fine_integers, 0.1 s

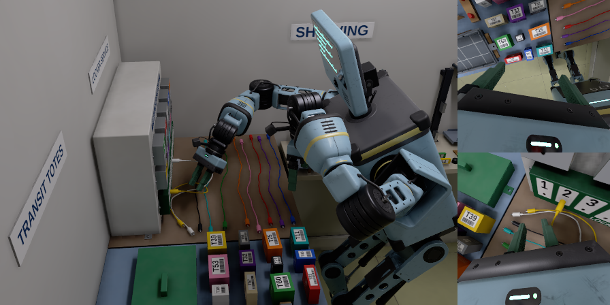R 643 -44 128, 51 37 -77, 60 -80 2, 32. L 356 214 334, 0 -1 -100, -48 -88 1, 110. Base. Camera 626 1227 1056, -6 -84 -53, -100 8 -1
64254,-4377,12828,-26423,-8885,-9491,3169,35629,21414,33410,30393,-7735,-5,11000,0,0,0

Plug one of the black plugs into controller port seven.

63327,-3481,11942,-25314,-10888,-8814,3169,35627,21414,33419,30409,-7709,7,11000,13,4,1
